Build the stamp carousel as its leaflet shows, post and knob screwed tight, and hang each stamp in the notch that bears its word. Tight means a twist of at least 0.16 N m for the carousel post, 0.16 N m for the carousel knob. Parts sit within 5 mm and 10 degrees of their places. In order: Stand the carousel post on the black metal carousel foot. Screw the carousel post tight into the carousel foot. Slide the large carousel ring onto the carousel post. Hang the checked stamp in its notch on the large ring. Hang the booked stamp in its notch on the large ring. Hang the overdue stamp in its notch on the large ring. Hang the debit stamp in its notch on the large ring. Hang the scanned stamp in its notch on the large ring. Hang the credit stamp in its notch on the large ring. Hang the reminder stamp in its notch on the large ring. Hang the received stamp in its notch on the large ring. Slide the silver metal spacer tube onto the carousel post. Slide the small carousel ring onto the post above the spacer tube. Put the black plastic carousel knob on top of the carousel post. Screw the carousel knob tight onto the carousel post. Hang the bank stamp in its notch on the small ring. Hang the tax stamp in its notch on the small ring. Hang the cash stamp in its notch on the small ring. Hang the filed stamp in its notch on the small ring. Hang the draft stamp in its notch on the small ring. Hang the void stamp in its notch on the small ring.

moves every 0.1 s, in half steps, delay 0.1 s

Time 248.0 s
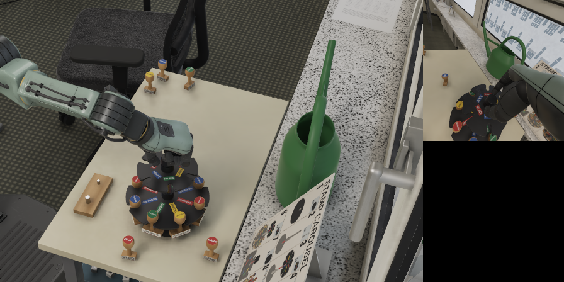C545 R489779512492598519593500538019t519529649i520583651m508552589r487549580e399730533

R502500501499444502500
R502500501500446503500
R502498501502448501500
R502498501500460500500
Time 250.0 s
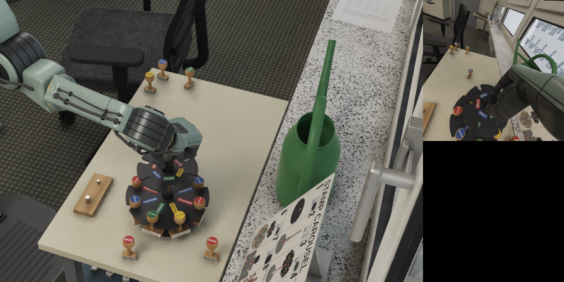C545 R490779512486598516575500566011t519535649i521576650m508553584r487549574e407725528

R497498498500558500500m500500496r500501497
R497498498500558500500
R497498498498558499500t503519494m500500496r500501497
R497498498498558499500
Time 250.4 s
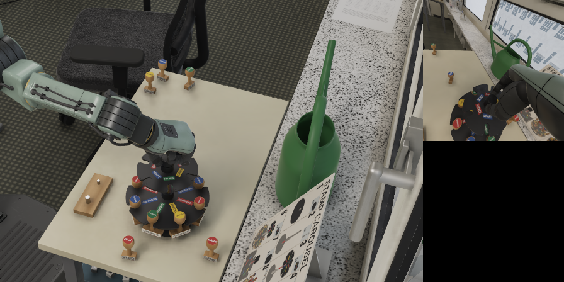C545 R489779512494598520596500526011t519535649i521576650m508553579r487550571e394732536

R496498499500558500500m500500497r500501497
R497498500500558500500
R497498500498558499500
R497498500498556499500
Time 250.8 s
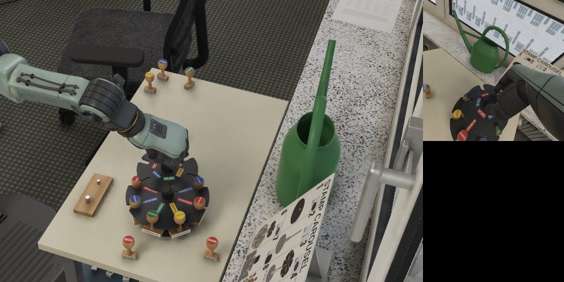C545 R489779512504598521598500481011t519534648i521576650m508553577r487551568e384737545

R497498500500556500500
R496496502500554500500
R496496502498552499500m500501499r500501499
R497498500498552499500
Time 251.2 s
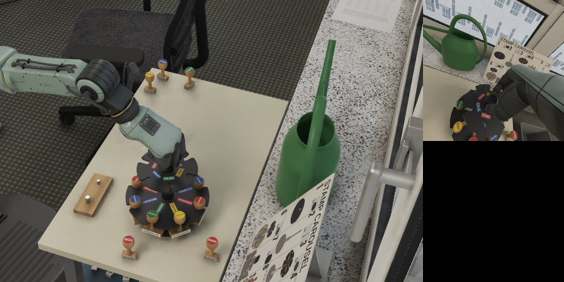C545 R489779512512598517582500443011t519534648i521576650m508553576r487551568e377738551

R496496502500552500500
R498496503500552500500
R499498502500552500500
R499496502500550500500
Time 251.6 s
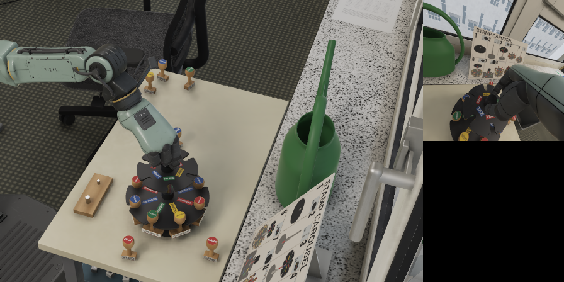C545 R489779512518598511553500415012t519534648i521576650m508554576r487552567e377738553

R499496502499548502500
R499498502499544502500
R499498502500540500500
R499496502500536500500
